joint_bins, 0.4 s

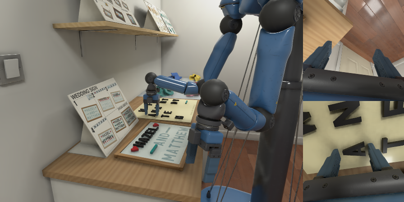R joints 7 14 92 0 -106 -80, 517 -271 27, 0 -1 -100, -96 29 0, 63. L joints 37 0 124 0 -112 -19, 374 435 108, 17 12 -98, -30 95 6, 94. Torso joints 677. Base. Camera 501 944 463, 1 -96 -28, -100 -1 -2

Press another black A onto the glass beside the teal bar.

128 128 125 129 130 128 106 128 128 128 128 128 128 255 128 128 128 128
